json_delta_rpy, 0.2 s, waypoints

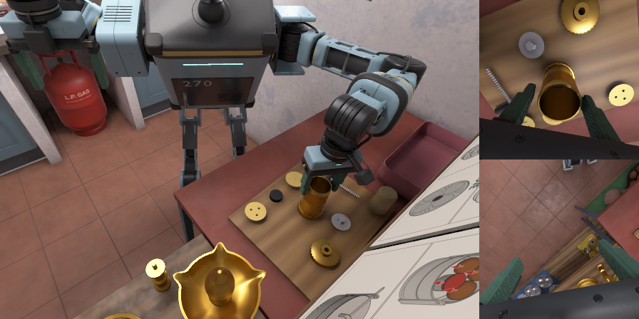R 410 -283 325, 0 0 -100, 0 100 0, 110. L 543 233 111, 1 -1 -100, 7 -100 2, 68. Base. Camera 911 -22 628, -67 11 -74, 11 99 5

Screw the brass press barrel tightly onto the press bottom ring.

{"right": {"position": {"x": 0.4, "y": -0.5, "z": -1.9}, "rotation": {"roll": 0.0, "pitch": 0.1, "yaw": 0.0}}, "left": {"position": {"x": -0.6, "y": 0.7, "z": -3.0}, "rotation": {"roll": 0.2, "pitch": 0.7, "yaw": 27.5}}, "base": {"forward": 0.0, "left": 0.1, "turn_left": 0.0}}
